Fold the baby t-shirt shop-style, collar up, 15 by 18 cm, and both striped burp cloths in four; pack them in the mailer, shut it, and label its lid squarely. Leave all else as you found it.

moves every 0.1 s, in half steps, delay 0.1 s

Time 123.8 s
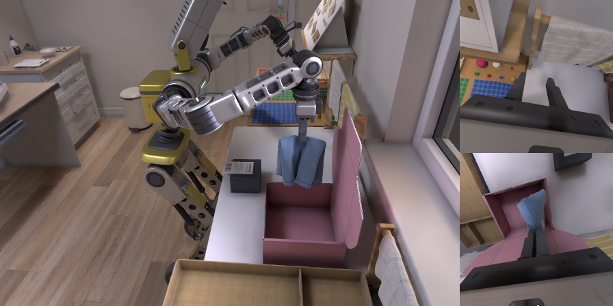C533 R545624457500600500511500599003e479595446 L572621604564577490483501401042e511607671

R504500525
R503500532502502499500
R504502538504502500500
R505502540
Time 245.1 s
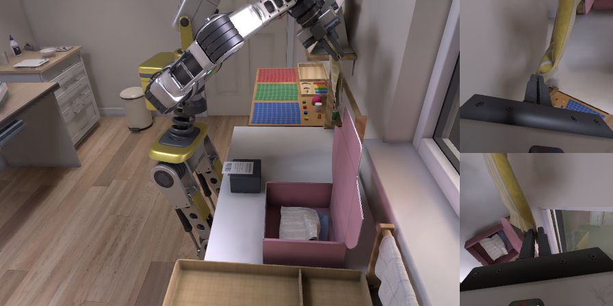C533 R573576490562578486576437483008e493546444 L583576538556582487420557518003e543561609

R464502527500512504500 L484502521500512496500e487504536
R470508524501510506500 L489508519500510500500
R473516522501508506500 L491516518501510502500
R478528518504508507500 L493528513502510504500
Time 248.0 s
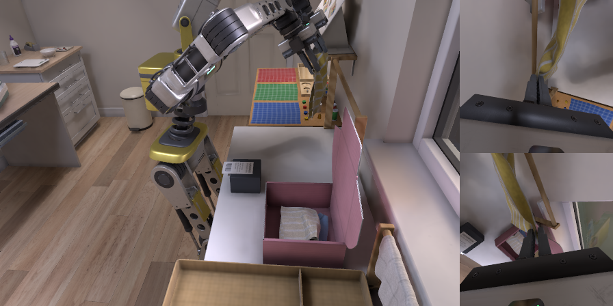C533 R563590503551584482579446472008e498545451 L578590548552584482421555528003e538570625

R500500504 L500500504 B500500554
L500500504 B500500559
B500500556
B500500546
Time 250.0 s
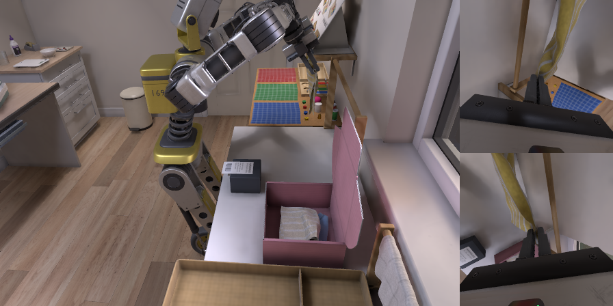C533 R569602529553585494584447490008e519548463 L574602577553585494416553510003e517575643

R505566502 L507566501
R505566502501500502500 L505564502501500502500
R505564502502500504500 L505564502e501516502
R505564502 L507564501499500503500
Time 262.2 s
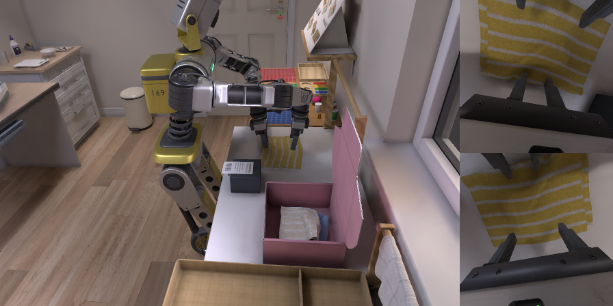C533 R556690557485599503511499599085e533607497 L528693560520598496489499401036e515631634

R499508503 L500518500
R499506503 L500516500
R500504500 L500512500
R500502500
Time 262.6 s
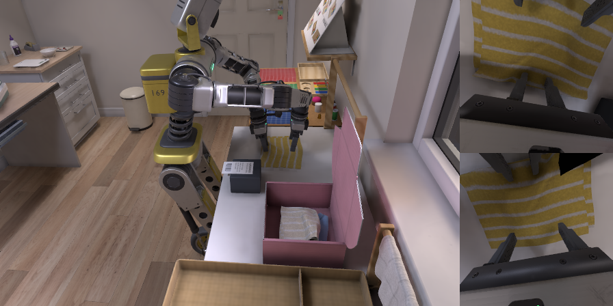C533 R556692557485599502511499599085e532609498 L529697560521598497489499401036e514633633

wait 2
R500500500
hold
L500502500
L500504500
L500504500
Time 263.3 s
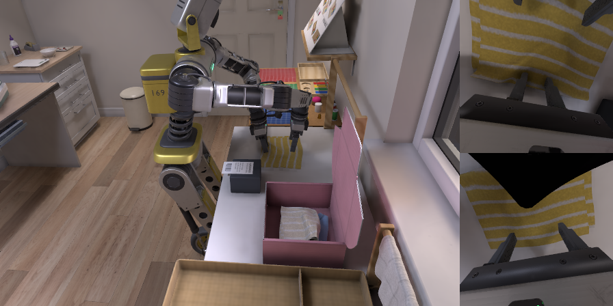C533 R556692557485599502511499599085e532609498 L528698560521598496489499401036e514633633

L500504500
L502504499
L502504499
L500504500
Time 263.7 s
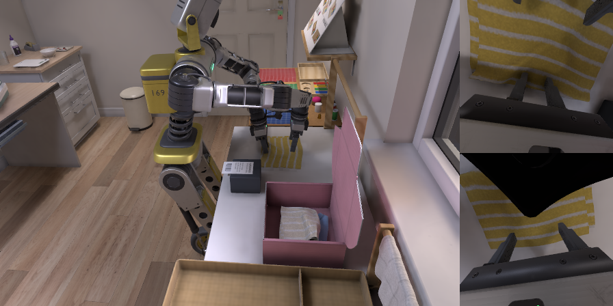C533 R556692557485599502511499599085e532609498 L529699560521598496489499401036e514633633

L500506500500500500495
L502508499
hold
hold
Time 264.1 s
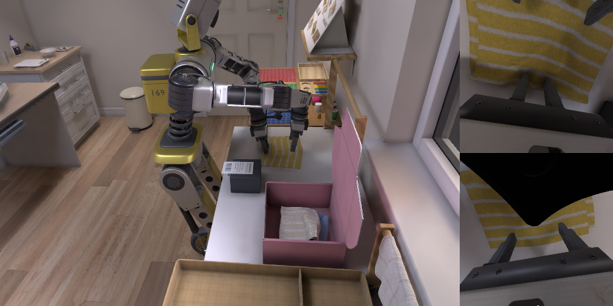C533 R556692557485599502511499599085e532609498 L529699560521598497489499401031e514634633

L500506500498500501494
hold
L500506500500500500495
hold
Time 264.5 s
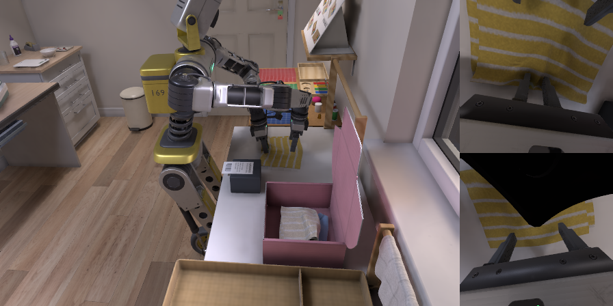C533 R556692557485599502511499599085e532609498 L529699560521598497489499401020e514634633

L500506500500500500495
hold
L500506500498500501492
L500506500498500501492
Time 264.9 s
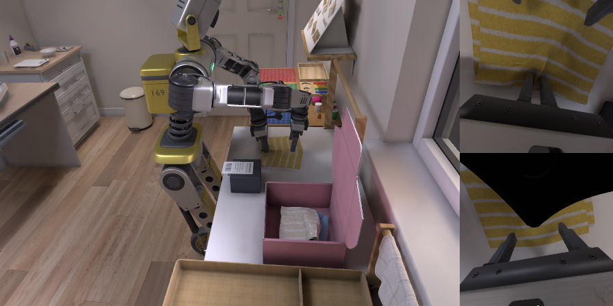C533 R556692557485599502511499599085e532609498 L529699560521598497489499401006e514634633

L500506500500500500495
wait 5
L500508500
hold
hold
L500504500
R500502500 L500502500
L498496501
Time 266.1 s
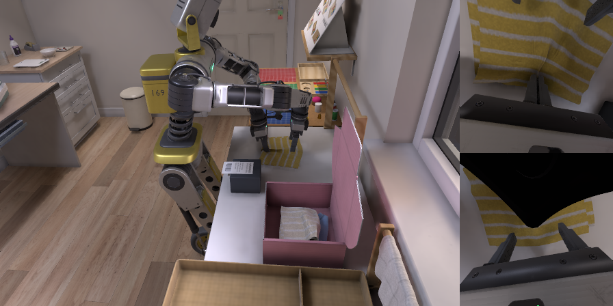C533 R556692557485599502511499599085e532609498 L529699560521598497489499401002e514634633

R497502499 L498490501
R497504499 L500486500499500498500
R498506501500498500500 L500486500
R498508501 L500486500
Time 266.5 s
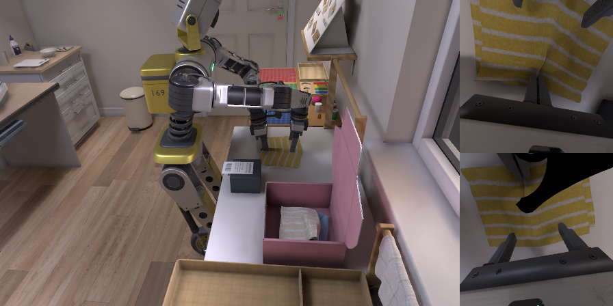C533 R555693557485599502511499599085e532609498 L529697560521598496489499401002e514633633

R496510500 L500486500
R497510499 L500488500499500498500
R498512501 L500488500
R496514502 L500490500499500498500
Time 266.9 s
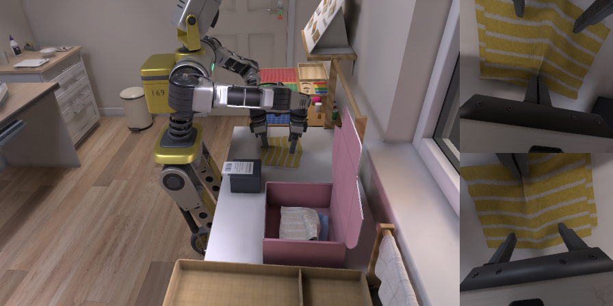C533 R555695557485599502510499599085e532610498 L529694560522598496489498401002e514632634

R496512502 L500492500
R498510501 L500496500499500498500
R500508500 L500498500
hold
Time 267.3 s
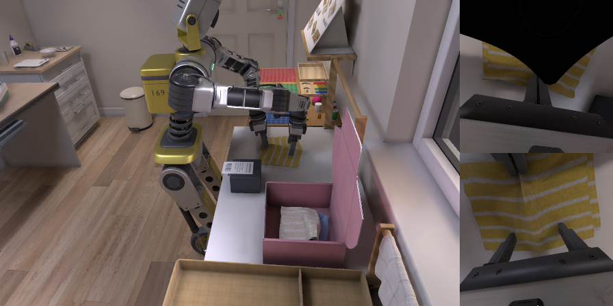C533 R554697557485599502510499599085e531612499 L529692560523597496489498401002e514632634

hold
hold
R498502501
R498506501
R498508501
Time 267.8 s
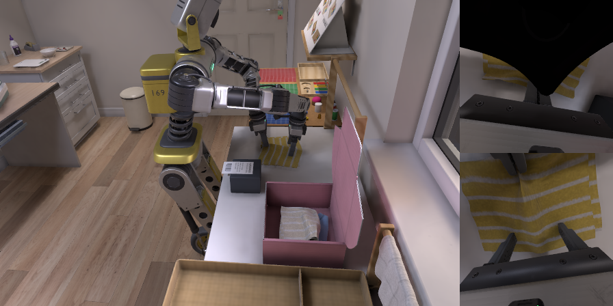C533 R554698558485599502510499599085e531613499 L529692560523597495489498401002e514632634

R500510500
R498510501
R498510501
L500500500
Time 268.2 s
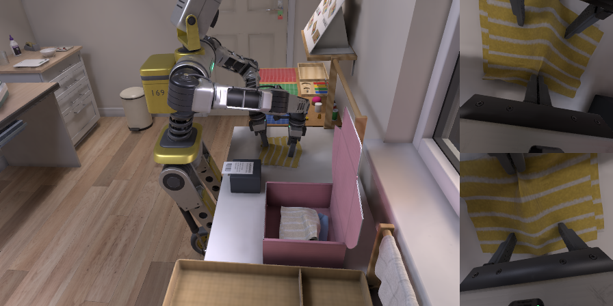C533 R554699558485599502511500599085e531613500 L528692560523597495489498401002e514632634

hold
R498508501503500501490
R498508501503500501490
hold
hold
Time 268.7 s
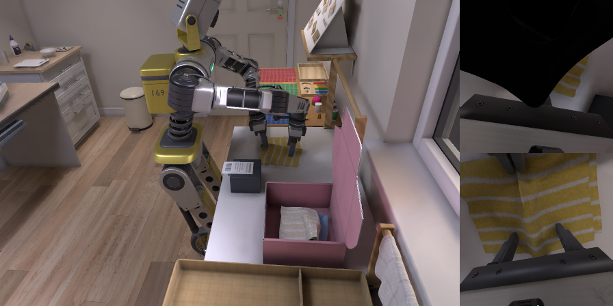C533 R554699558485599502511500599075e531613500 L528692560523597495489498401002e514632634

R498508501502500499495
hold
hold
hold
R500506500501500502493
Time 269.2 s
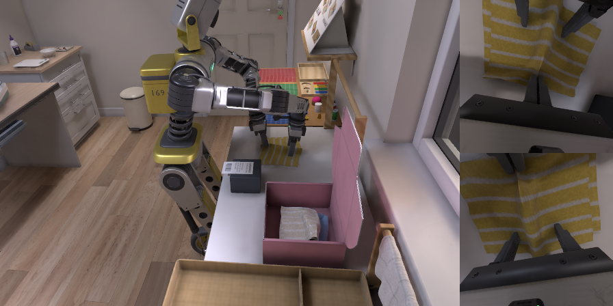C533 R554699558486599502511500599070e531613500 L528692560523597495489498401002e514632634

hold
R498508501
hold
R498508501503500501493
hold
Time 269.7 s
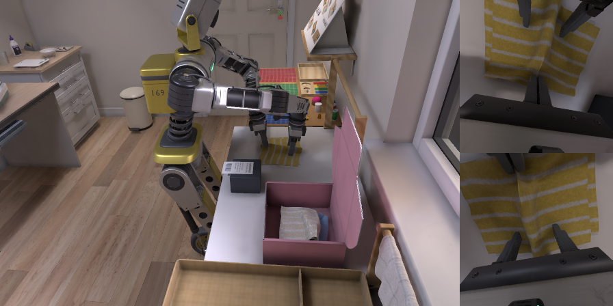C533 R554699558485599502511500599057e531613500 L528692560523597495489498401002e514632634

hold
hold
R498508501500498500494
hold
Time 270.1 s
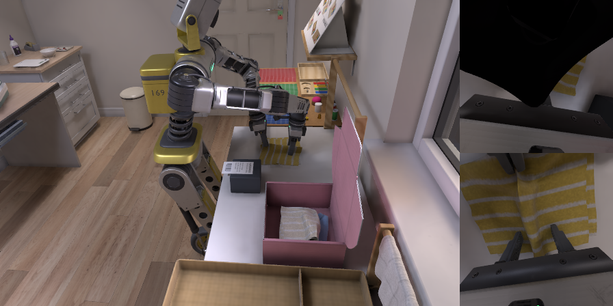C533 R554699558485599502510500599051e531613500 L528692560523597495489498401002e514632634

R498508501503500501500
hold
R497508499501500502493
hold
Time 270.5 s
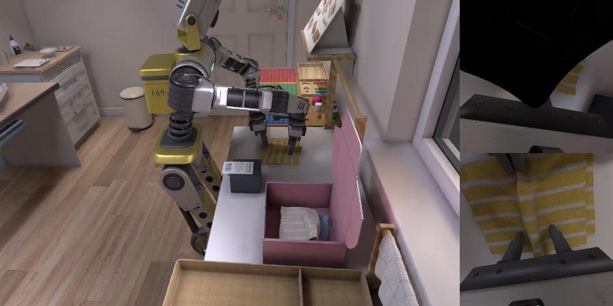C533 R554699558485599502511499599044e531613500 L528692560523597495489498401002e514632634

R498508501
hold
R498508501502500499493
hold
hold
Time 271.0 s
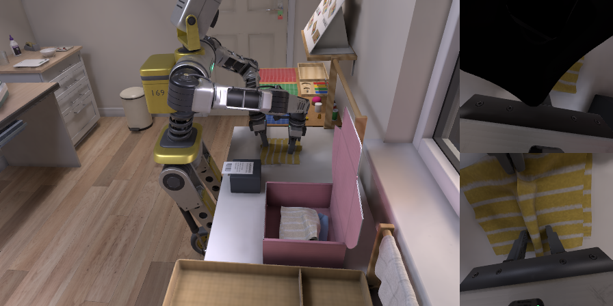C533 R554699558485599502511499599038e531613500 L528692560523597495489498401002e514632634

R497510499
R497510499501500502493
R498508501
R498508501
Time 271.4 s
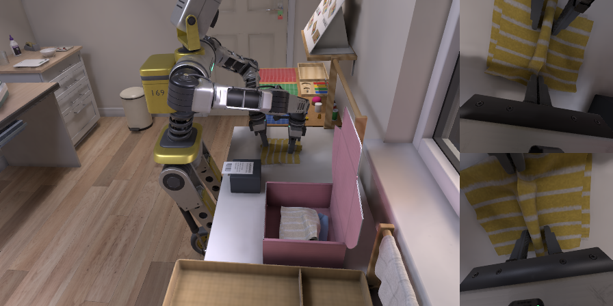C533 R554699558485599502511499599031e531613500 L528692560523597495489498401002e514632634

hold
R498508501502500499494
hold
hold
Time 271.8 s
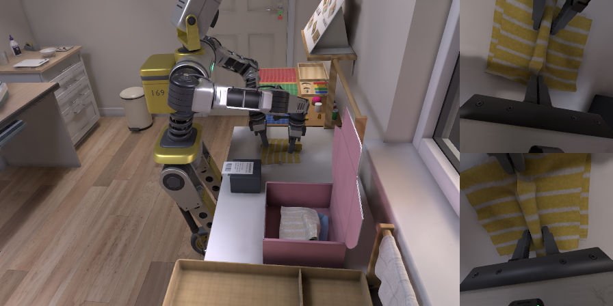C533 R554699558486599503511499599025e531613500 L528692560523597495489498401002e514632634

hold
R500508500501498502493
hold
hold
hold
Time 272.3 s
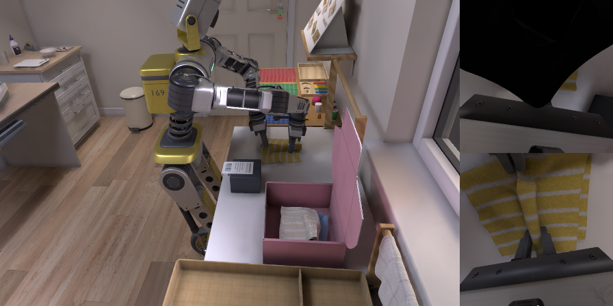C533 R554699558485599503510499599018e531613500 L528692560523597495489498401002e514632634

R498508501500500500491
R498508501500500500491
R497508499500500500494
R497508499501500502494
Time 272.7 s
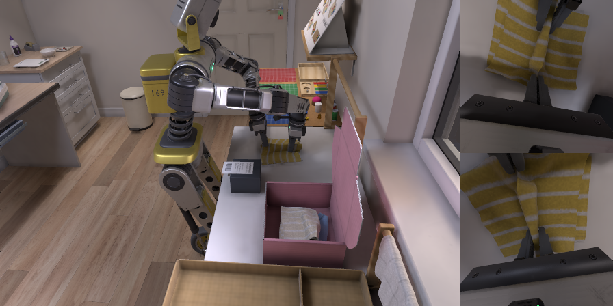C533 R554699558485599502510499599010e531613500 L528692560523597495489498401002e514632634

R499508498501500502495
R497508499500500500495
R497508499500500500495
hold
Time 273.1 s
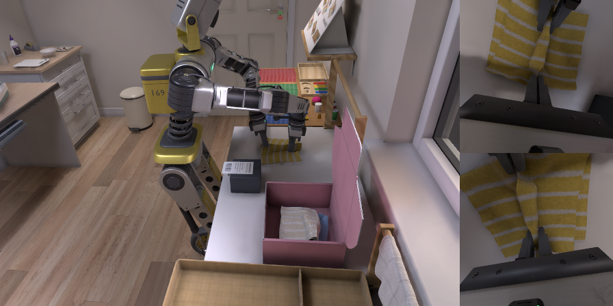C533 R554699558486599502510499599009e531613500 L528692560523597495489498401002e514632634

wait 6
R497506499 L500496500
R499500498 L502490499502498499500
R500492500 L503484501
R502484499499500503500 L503480501
